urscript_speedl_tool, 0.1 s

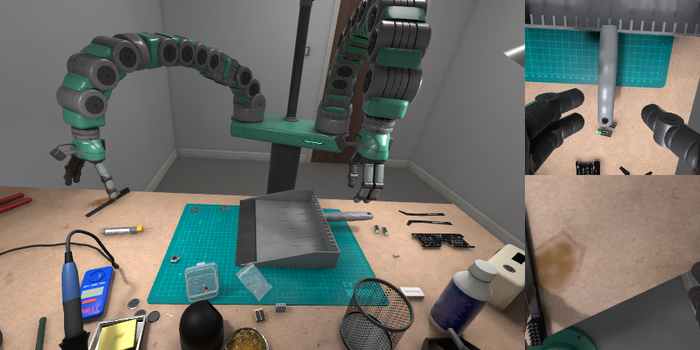R -456 389 580, -12 99 -8, -94 -8 34, 126, tips 0 -75 145, 12 74 147, -12 74 147. L 250 287 490, 0 100 0, -4 0 100, 48, tips 0 33 146, 12 -32 147, -12 -32 147. Camera 1214, 4 48 88, 100 -7 0

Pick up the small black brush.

speedl(in_tool([-0.048, -0.145, -0.015, 0.00, 0.00, 0.00]), a=5) # right
rq_move(0) # right
set_thumb([0.000, 0.000, 0.000]) # right
set_index([0.000, 0.000, 0.000]) # right
set_middle([0.000, 0.000, 0.000]) # right
speedl(in_tool([0.000, 0.000, 0.000, 0.00, 0.00, 0.00]), a=5) # left
rq_move(157) # left
set_thumb([0.000, 0.000, 0.000]) # left
set_index([0.000, 0.000, 0.000]) # left
set_middle([0.000, 0.000, 0.000]) # left
